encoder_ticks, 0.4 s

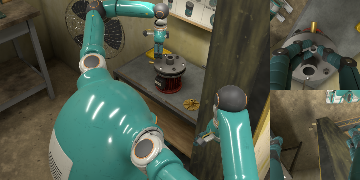R joints -47 97 116 134 -41 115 147, 182 -344 301, 0 0 -100, 0 100 0, 126, tips 0 -75 146, 12 74 147, -12 74 147. L joints 117 88 -85 110 -71 91 92, 444 304 195, -1 1 -100, 70 72 0, 7, tips 0 12 145, 12 -13 147, -12 -11 146. Torso joints 439. Base. Camera -272 -660 1024, 38 64 -66, 85 -53 -3
1518,3151,3363,3569,1576,3351,3717,126,0,-75,146,12,74,147,-12,74,147,3381,3054,1085,3297,1245,3086,3095,7,0,12,145,12,-13,147,-12,-11,146,439,0,0,2048

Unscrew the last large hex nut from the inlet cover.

1517,3151,3362,3569,1576,3351,3717,126,0,-75,146,12,74,147,-12,74,147,3354,3059,1082,3320,1232,3056,3064,0,0,10,144,12,-11,146,-12,-10,145,439,0,0,2048
